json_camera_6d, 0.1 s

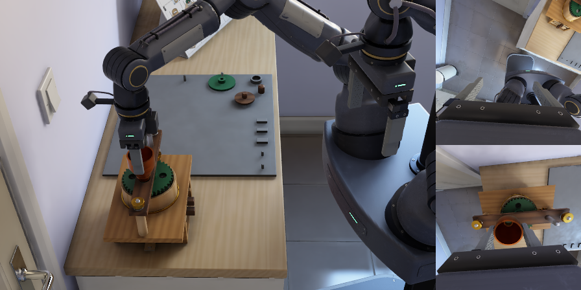R -162 27 1275, 4 76 65, 4 -65 76, 58. L 233 -34 917, 4 76 65, -25 -62 74, 110. Base. Camera 1070, -4 -76 -65
{"right": {"position": [-0.162, 0.027, 1.275], "rotation": [-0.998, 0.001, 0.059, 0.044, -0.647, 0.761], "gripper": 0.058}, "left": {"position": [0.233, -0.034, 0.917], "rotation": [-0.967, 0.191, -0.166, -0.250, -0.621, 0.743], "gripper": 0.110}, "base": [0.000, 0.000, 0.000]}

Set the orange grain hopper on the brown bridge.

{"right": {"position": [-0.162, 0.030, 1.277], "rotation": [-0.998, 0.001, 0.059, 0.044, -0.647, 0.761], "gripper": 0.053}, "left": {"position": [0.233, -0.034, 0.917], "rotation": [-0.967, 0.190, -0.167, -0.250, -0.621, 0.743], "gripper": 0.110}, "base": [0.000, 0.000, 0.000]}
